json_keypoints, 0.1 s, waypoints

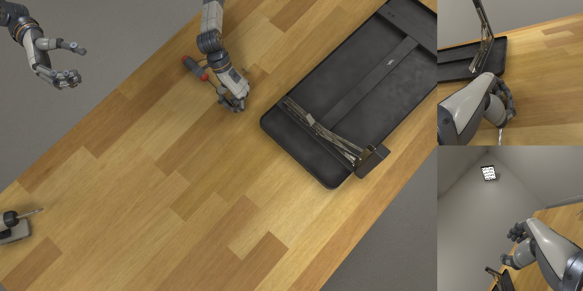R 466 -1 396, 22 98 0, 98 -22 0, 40, tips 15 19 124, 21 74 125, 4 75 126, -12 75 122, -28 77 109. L 424 331 13, 34 -19 -92, -49 -87 0, 0, tips 17 -36 106, 19 -52 108, 6 -44 67, -10 -41 60, -22 -41 54. Camera 956 315 1205, -33 -2 -94, 4 100 -3
{"right": {"points": [440.3, -118.0, 396.5, 437.0, 5.7, 396.4, 495.7, -7.4, 396.5], "thumb": [15.1, 19.4, 124.4], "index": [20.8, 74.3, 125.1], "middle": [4.0, 74.7, 125.7], "ring": [-12.2, 75.0, 121.7], "little": [-27.6, 76.8, 109.3]}, "left": {"points": [383.1, 354.2, 123.0, 418.7, 322.1, 12.5, 428.5, 339.5, 12.5], "thumb": [17.1, -36.4, 106.1], "index": [19.3, -52.1, 107.8], "middle": [6.5, -43.8, 66.9], "ring": [-9.9, -41.0, 59.7], "little": [-21.6, -40.8, 53.8]}}

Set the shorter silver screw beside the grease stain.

{"right": {"points": [440.0, -117.9, 396.8, 437.3, 5.7, 396.2, 495.4, -7.4, 396.7], "thumb": [15.2, 19.1, 124.4], "index": [21.3, 74.3, 125.2], "middle": [4.2, 73.5, 124.8], "ring": [-12.3, 75.3, 121.6], "little": [-27.5, 77.5, 109.3]}, "left": {"points": [383.2, 354.1, 139.1, 418.7, 322.1, 28.5, 428.5, 339.5, 28.5], "thumb": [17.4, -38.1, 105.5], "index": [19.6, -50.0, 106.6], "middle": [6.5, -43.9, 68.0], "ring": [-10.0, -41.3, 59.5], "little": [-21.5, -40.6, 54.6]}}
